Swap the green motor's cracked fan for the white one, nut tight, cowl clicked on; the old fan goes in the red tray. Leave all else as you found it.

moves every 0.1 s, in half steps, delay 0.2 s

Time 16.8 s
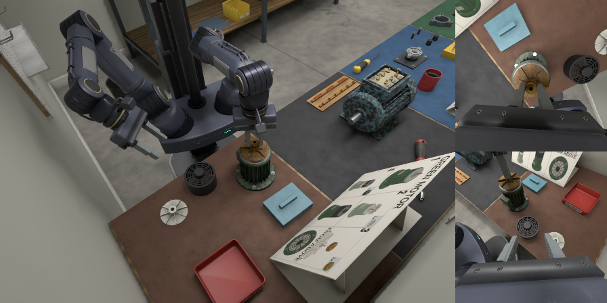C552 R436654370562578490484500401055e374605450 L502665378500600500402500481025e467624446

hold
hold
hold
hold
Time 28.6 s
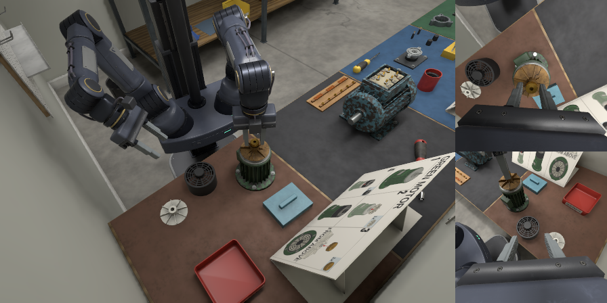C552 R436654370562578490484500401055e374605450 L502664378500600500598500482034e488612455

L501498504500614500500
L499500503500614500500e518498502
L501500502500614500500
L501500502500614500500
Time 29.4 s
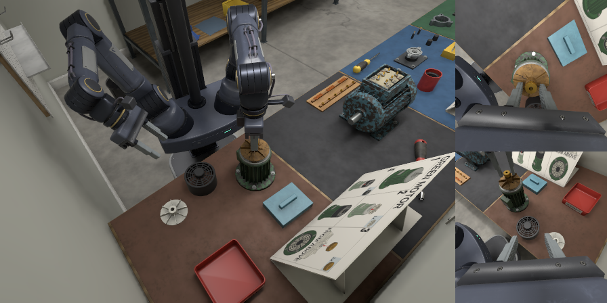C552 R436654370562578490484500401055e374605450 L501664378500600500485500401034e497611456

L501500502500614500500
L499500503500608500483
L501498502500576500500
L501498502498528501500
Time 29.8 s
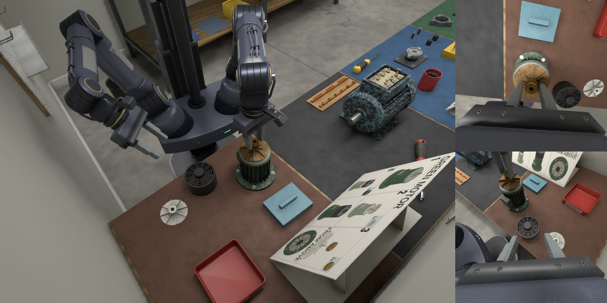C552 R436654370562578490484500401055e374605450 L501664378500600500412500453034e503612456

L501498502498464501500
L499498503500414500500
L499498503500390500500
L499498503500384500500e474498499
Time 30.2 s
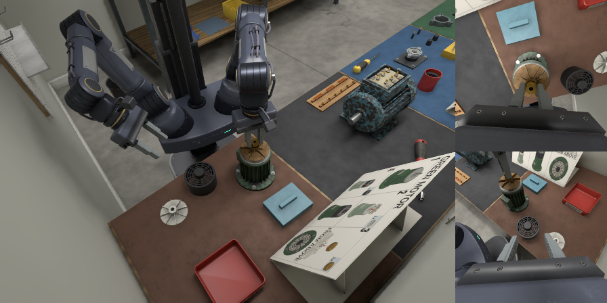C552 R436654370562578490484500401055e374605450 L502664378500600500407500464025e503612456

L499498503500384500490
L499498503500386500500
L499498503500382500500
L499496503500384500500e473502497
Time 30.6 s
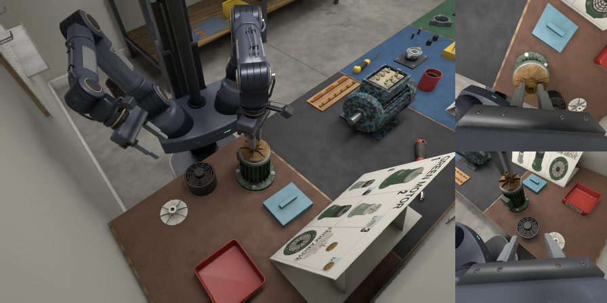C552 R436654370562578490484500401055e374605450 L502664378500600500462500408024e498611456

L499496503500384500500
L499496503500386500500
L499496503500384500500
L499496503500386500500e473504495
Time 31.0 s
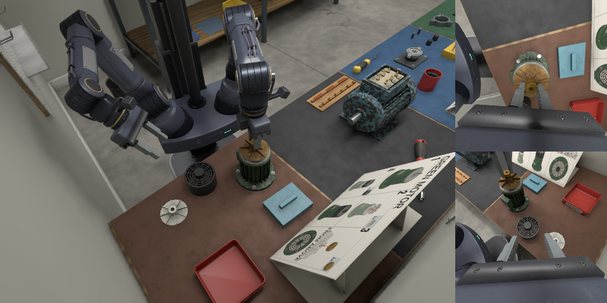C552 R436654370562578490484500401055e374605450 L502664378500600500553500415024e492612456

L499496503500384500500
L499496503500384500500
L499496503500386500500
L499496503500384500500e471508491
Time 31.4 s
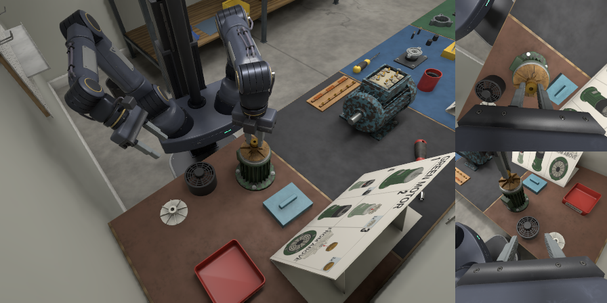C552 R436654370562578490484500401055e374605450 L502664378500600500596500473024e488612455

L499494503500384500500
L499494503500386500500
L499494503500386500500
L499494503500388500500
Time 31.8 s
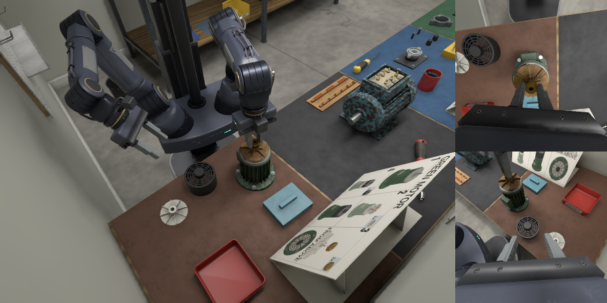C552 R436654370562578490484500401055e374605450 L502664378500600500578500562024e482614454

L499494503500388500500e474514488
L499494503500386500500
L499494503500384500500
L499494503500386500500
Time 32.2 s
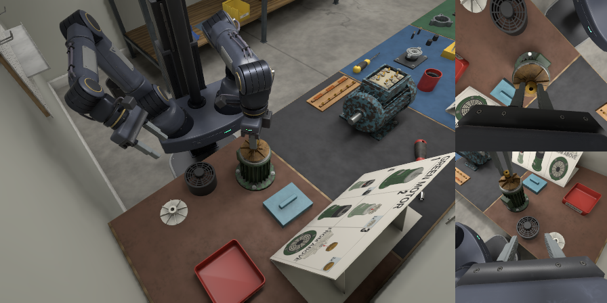C552 R436654370562578490484500401055e374605450 L502664378500600500517500598024e478615452

L499494503500386500500e478518485
L499492503500384500500
L499492503500384500500
L499492503500384500500
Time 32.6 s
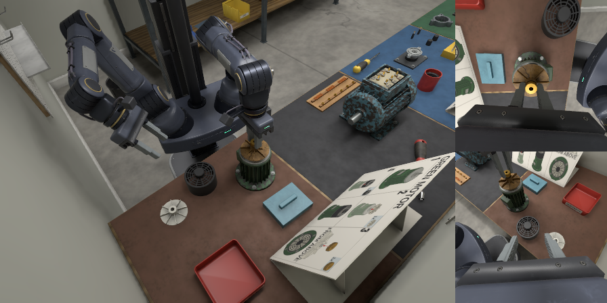C552 R436654370562578490484500401055e374605450 L502664378500600500431500572024e472619449

L499492503500384500500
L499492503500394500500e484518484
L499492503500430500500
hold
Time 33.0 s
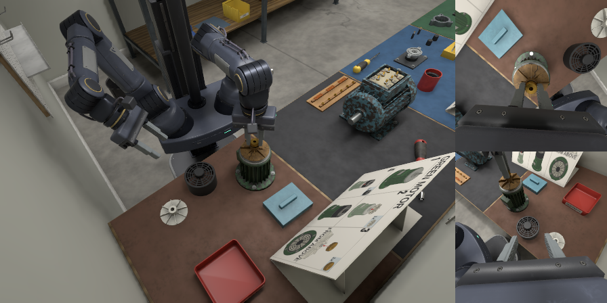C552 R436654370562578490484500401055e374605450 L502664378500600500400500507024e469621448

hold
L499492503500500500500
hold
hold
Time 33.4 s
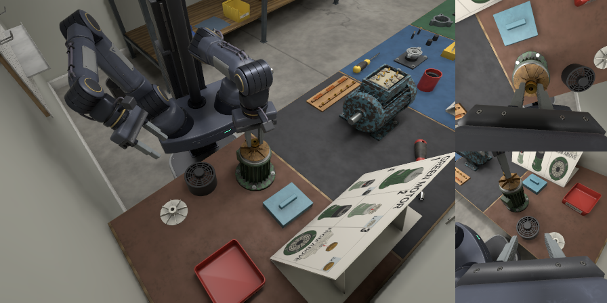C552 R436654370562578490484500401055e374604450 L502664378500600500403500476024e468623446

L501498502500500500500
hold
hold
hold
L501498502500500500500
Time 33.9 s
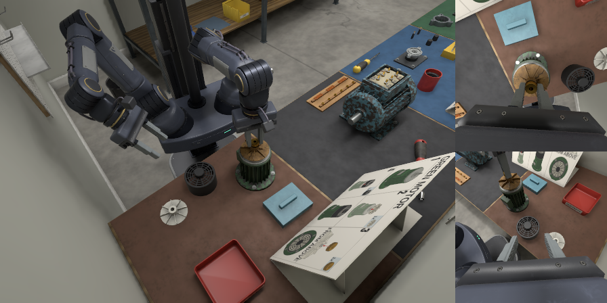C552 R436654370562578490484500401055e374604450 L502664378500600500403500475024e468623446

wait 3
L501498502500502500510
L501496502500508500500
L499492503500522500500
L499492503500558500500
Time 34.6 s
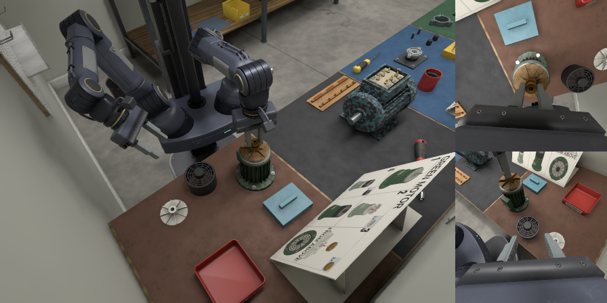C552 R436654370562578490484500401055e374604450 L502664378500600500403500475024e468623446

L499492503498594501500
L503498503500612500500
L503500503500614500500e518488509
L503500501500614500500
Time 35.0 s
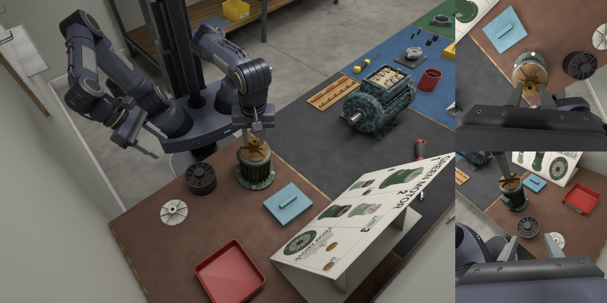C552 R436654370562578490484500401055e374604450 L501663378500600500403500523034e471620449

L501500504500614500500
L501500504500614500500
L501500504500612500500e520488508
L501498502500616500500
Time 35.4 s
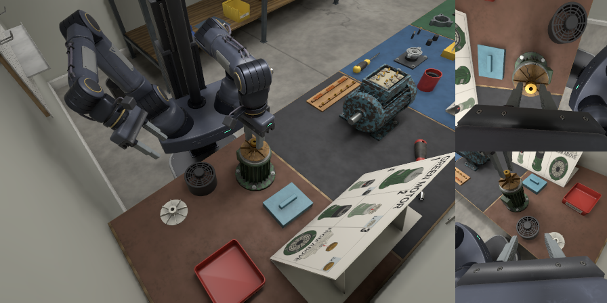C552 R436654370562578490484500401055e374605450 L501663378500600500450500587034e475617451

L501498502500612500500
L501498502500612500500
L501500504500614500500e522490507
L501500504501614502500
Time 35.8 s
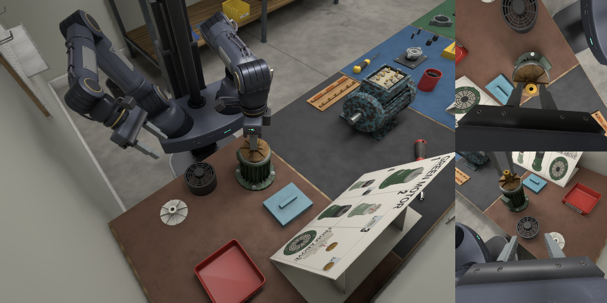C552 R436654370562578490484500401055e374605450 L501663378500600500520500598034e478615452

L501500504501612502500
L501498502500614500500
L501498502500612500500e518494504
L501498502498612501500
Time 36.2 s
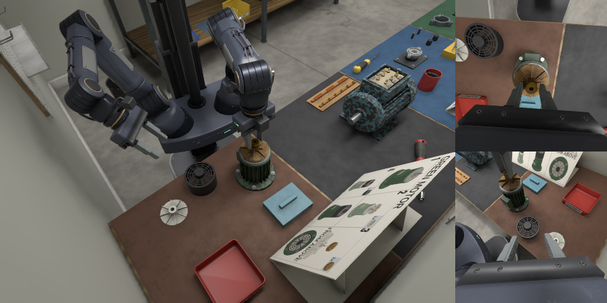C552 R436654370562578490484500401055e374604450 L501663378500600500586500551034e484613454

L501500502498612501500
L501500504500614500500
L501500504500612500500
L501498504500612500500e520500502
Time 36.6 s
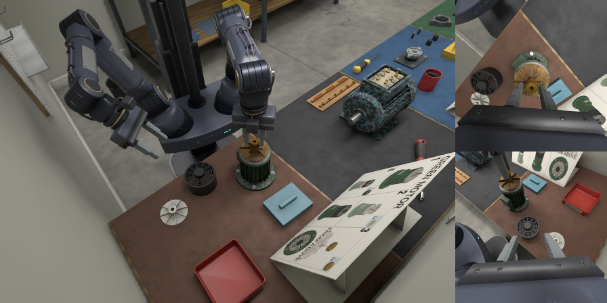C552 R436654370562578490484500401055e374604450 L501664378500600500592500461034e490611455

L501498502500614500500
L501498502500612500500
L501498502498612501500
L501500502498614501500
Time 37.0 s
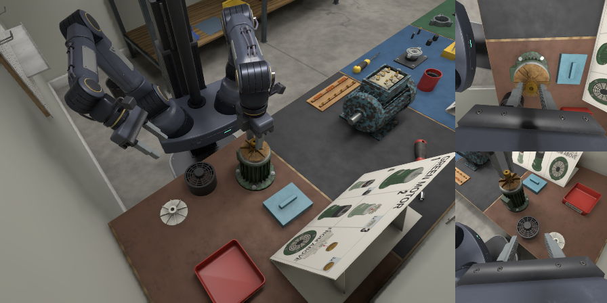C552 R436654370562578490484500401055e374604450 L501664378500600500544500410034e494611456

L501500502500614500500e517500500
L501500504500612500500
L499498503500614500500
L501498502500614500500
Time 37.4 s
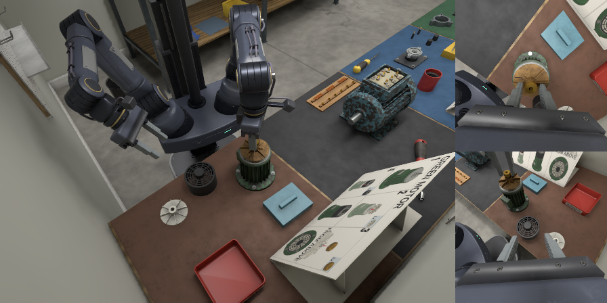C552 R436654370562578490484500401055e374604450 L502664378500600500465500406034e499611456

L501498502500606500483
L501500504498574501500
hold
L499498503500466500500e487500498
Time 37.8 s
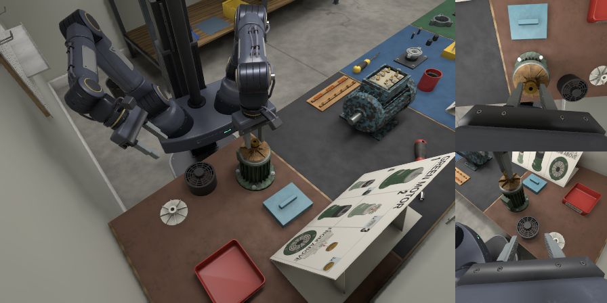C552 R436654370562578490484500401055e374604450 L501664378500600500405500467034e504612456

L499498503500414500500
L501498502500390500500
L501498502500386500500
L501498502500386500500
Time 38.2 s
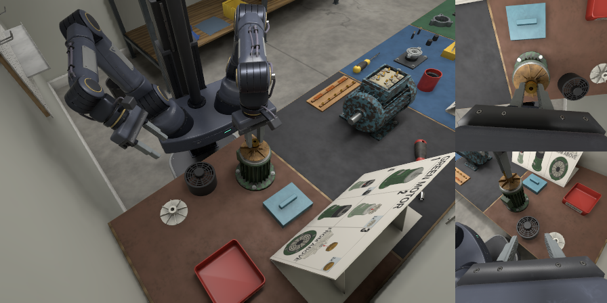C552 R436654370562578490484500401055e374604450 L502664378500600500415500447025e502611457

L501498502500386500490e471500497
L501496502500384500500
L501496502500384500500
L501496502500386500500
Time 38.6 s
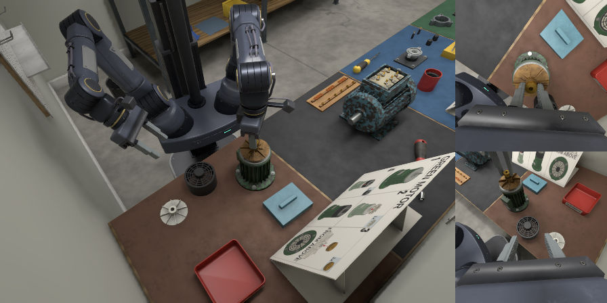C552 R436654370562578490484500401055e374604450 L501664378500600500494500400025e496611456

L501496502500386500500
L501496502500386500500e473504495
L499496504500384500500
L499496504500384500500
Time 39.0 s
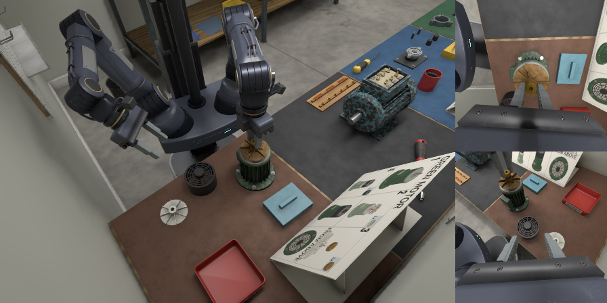C552 R436654370562578490484500401055e374604450 L502664378500600500562500421025e493611456

L499496504500384500500
L499496504500386500500
L499496504500384500500e473510489
L499494503500386500500
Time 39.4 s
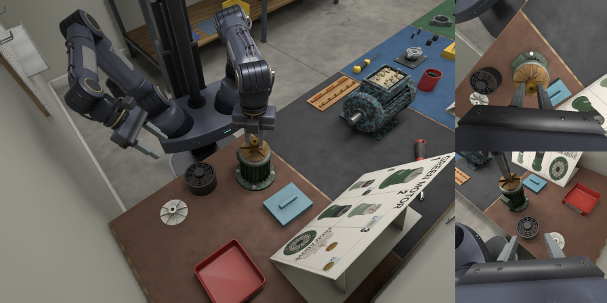C552 R436654370562578490484500401055e374604450 L502664378500600500600500492025e487612455

L499494503500386500500
L499494503500384500500
L499494503500386500500e474512488
L499494503500384500500
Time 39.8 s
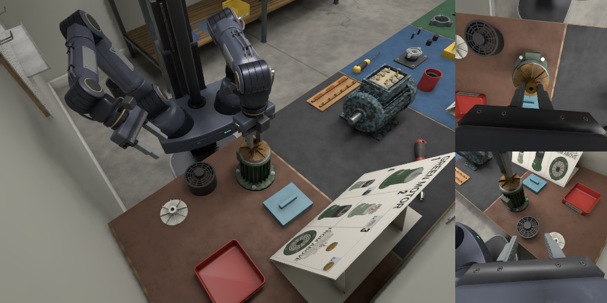C552 R436654370562578490484500401055e374605450 L502664378500600500564500576025e481614453

L499494503500386500500
L499494503500384500500e476514487
L499494503500386500500
L499494503500386500500
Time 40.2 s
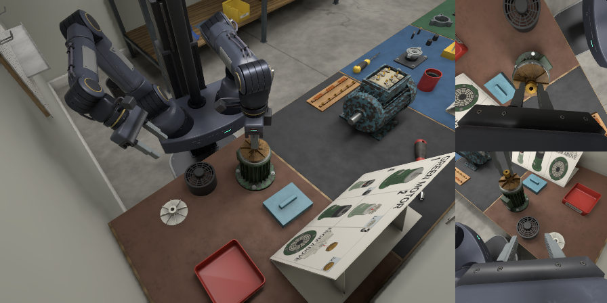C552 R436654370562578490484500401055e374604450 L502664378500600500496500600025e477616452

L499492503500382500500
L499492503500386500500e480518486
L499492503498384501500e479520484
L499492503498386501500e484518484
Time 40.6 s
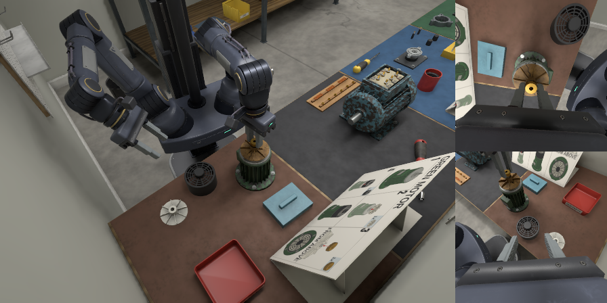C552 R436654370562578490484500401055e374604450 L502663378500600500417500555025e471620449

L499492503500392500500e486516486
L499492503500434500500e495510491
L499492503500474500500
L499492503500496500500
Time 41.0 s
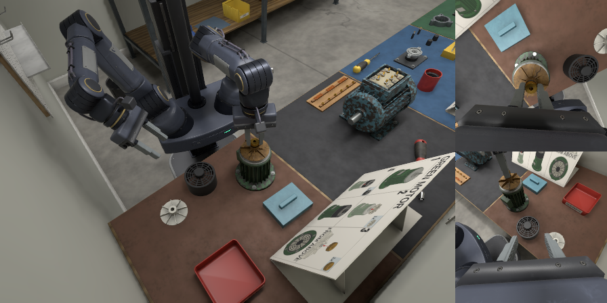C552 R436654370562578490484500401055e374604450 L502663378500600500402500481025e468623447

hold
L501498502
hold
hold
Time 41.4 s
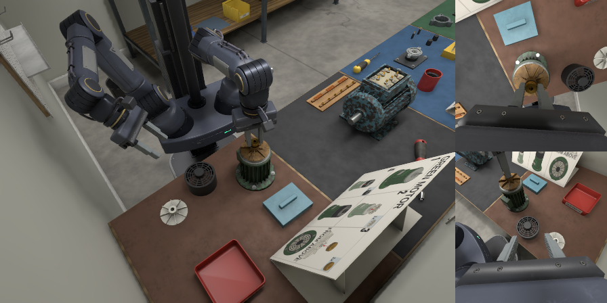C552 R436654370562578490484500401055e374604450 L502663378500600500403500476025e468623446

hold
L501498502500500500500
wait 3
L501498502500502500510
L501496502500508500509
L499492503500520500500
L501494502500554500500
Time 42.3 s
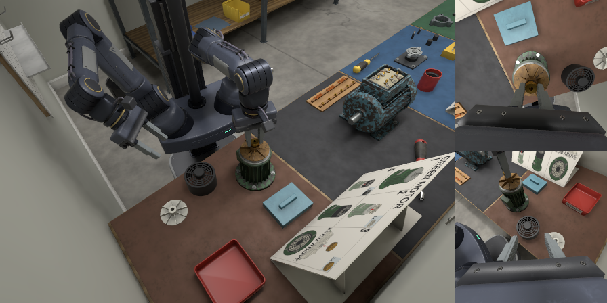C552 R436654370562578490484500401055e374605450 L502663378500600500403500476025e468623446

L503498503500590500500
L503500503500608500500
L501500504498614501500e515486512
L501500504500612500500
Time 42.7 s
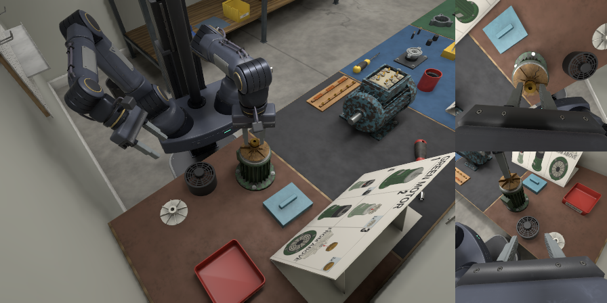C552 R436654370562578490484500401055e374604450 L501663378500600500403500523034e471620448

L501500502500614500500
L501500502500612500500
L501500504500612500500
L501498504500612500500e520488508
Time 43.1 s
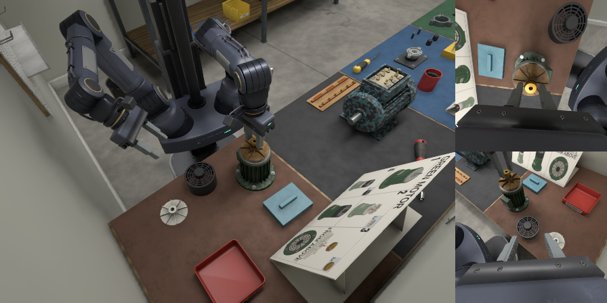C552 R436654370562578490484500401055e374605450 L501663378500600500450500587034e475617451

L501498502501610502500
L501498502500612500500
L501500502498612501500
L501500504500612500500e520492508
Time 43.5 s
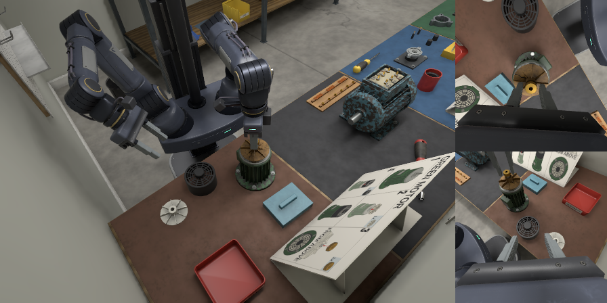C552 R436654370562578490484500401055e374605450 L501663378500600500519500598034e478615452

L501500504500610500500
L501498502500614500500
L501498502500612500500
L501500502500612500500e520496503
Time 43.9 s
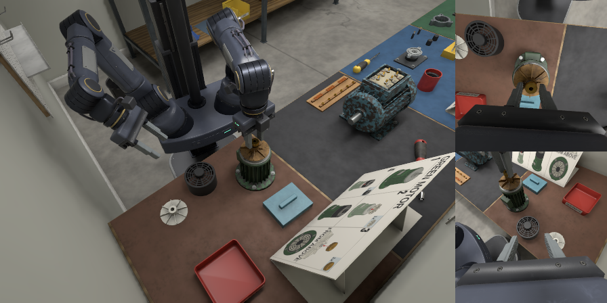C552 R436654370562578490484500401055e374604450 L501663378500600500584500553034e483613454

L501500504500610500500
L501500504500614500500
L501498502500606500483
L501498502500574500500
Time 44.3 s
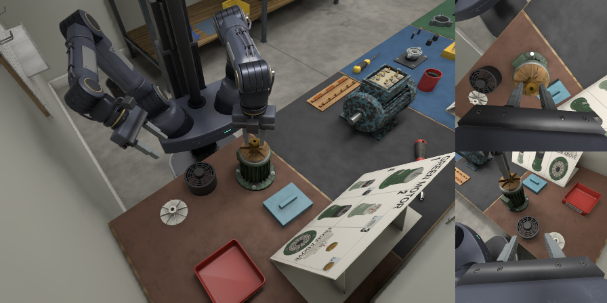C552 R436654370562578490484500401055e374604450 L501663378500600500597500475034e488612455

L499498503500528500500
L499498503500466500500
L501498504500414500500e475504496
L499498504500388500500
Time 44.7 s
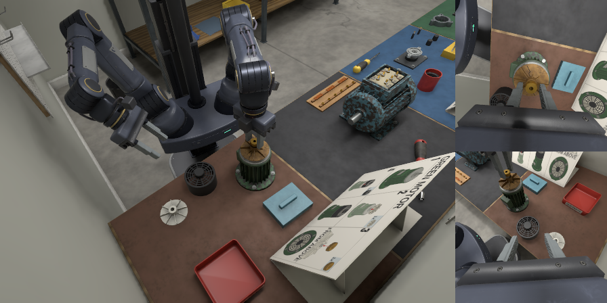C552 R436654370562578490484500401055e374604450 L501663378500600500573500432026e492612456

L499498504500384500500
L499498504500382500500
L499498504500382500500
L499496504500384500500e471508491
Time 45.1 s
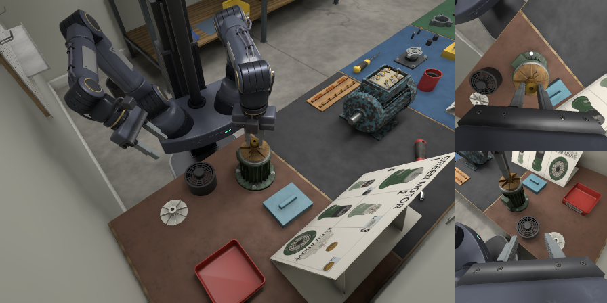C552 R436654370562578490484500401055e374604450 L502663378500600500600500492025e487612455

L499496504500384500500
L499496504500384500500
L499496503500382500500
L499496503500384500500e473514489
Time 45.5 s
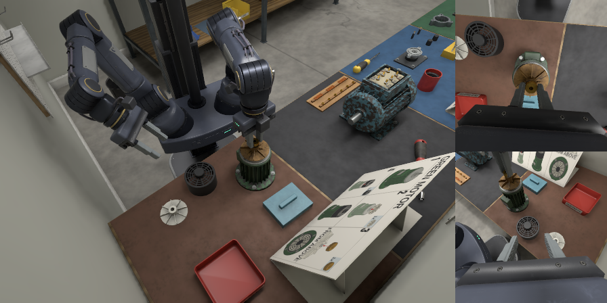C552 R436654370562578490484500401055e374604450 L502663378500600500573500569025e482614454

L499496503500384500500
L499494503500384500500
L499494503500386500500
L499494503500386500500e478518487
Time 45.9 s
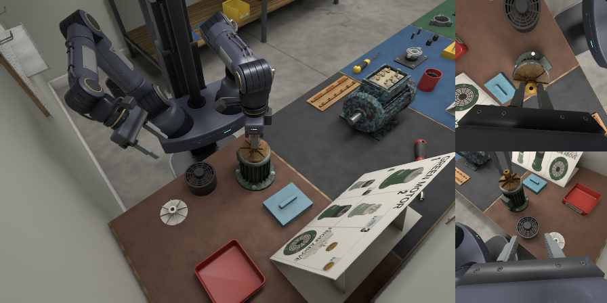C552 R436654370562578490484500401055e374604450 L502663378500600500486500599025e476616451

L499494503500384500500
L499498503500384500500
L501498502500384500500
L501498502500386500500e480520486
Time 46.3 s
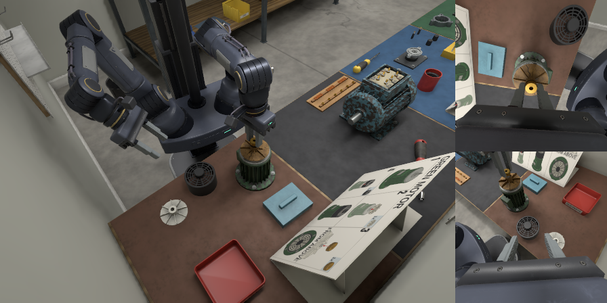C552 R436654370562578490484500401055e374605450 L501663378500600500424500564025e472619449

L503498503500392500500
L501500504500432500500
L501500504500474500500
hold
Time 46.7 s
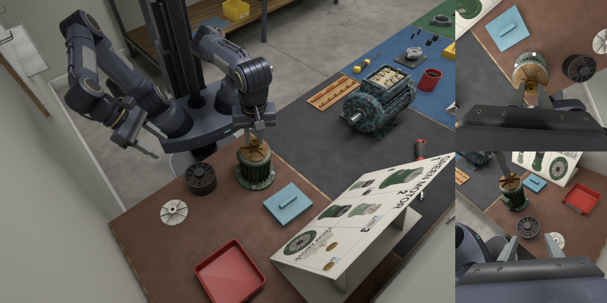C552 R436654370562578490484500401055e374605450 L501662378500600500402500481025e468623447

hold
R519498506500500500496 L501478502
R541500509 L504458505
R567502515 L519448512495500498500
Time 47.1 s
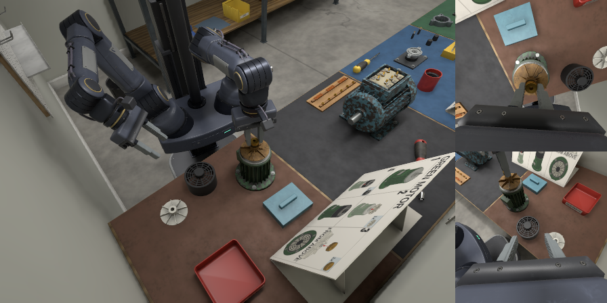C552 R436654370562578490484500401055e374605450 L501662378500600500403500476025e469623446

R586502516 L538452523489500493500
R598502518 L562470537481500490500
R600502520 L583488549476500485500e476466559
R600502520 L592496556473500484500e474466564
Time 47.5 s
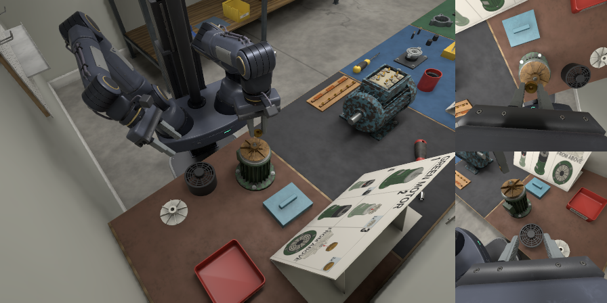C552 R451655372561578490484500401051e376604444 L507653381503600495403502476025e471618452

R600502520 L594496556472500482500e482468564
R600502520 L593496554472500482500e492470562
R600504520 L593494554472500482500e500474559
R597504516 L592494555472500482500
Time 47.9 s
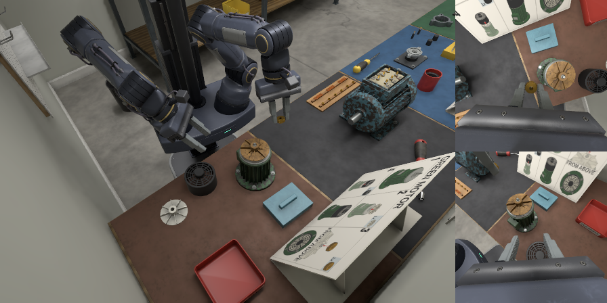C552 R472656376561578490484500401051e382604435 L526652392514596475403508475025e467611465

R591502517 L584494551475500483500
R569500514 L565496540481500488500
R544500510 L544496527488500491500
R521500505 L520496514494500496500
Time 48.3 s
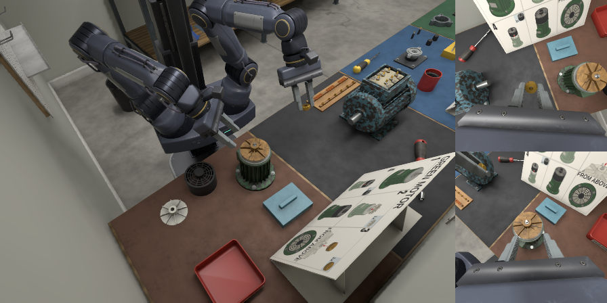C552 R492657379561578491484500401051e392605427 L544651402524587458405514474025e470606476

L506498506
hold
hold
hold
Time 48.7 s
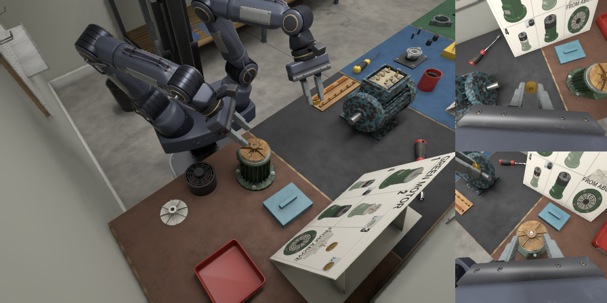C552 R496657379562578490484500401051e394605426 L549651404526585454405515473025e471605478

hold
L498498501
hold
L498498501
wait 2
L499498503
R504504501500500500492
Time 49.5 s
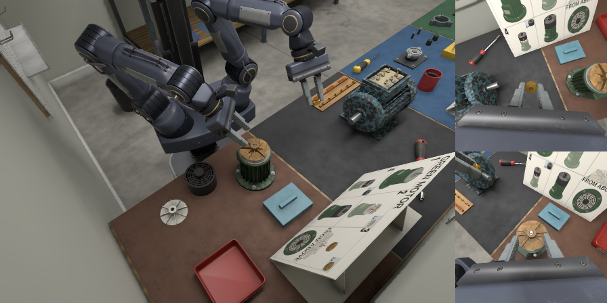C552 R496657379562578490484500401051e394605426 L549651404526585454405515473025e471605478

R513514500
R521524499
R525532498
R523532498
R521528499
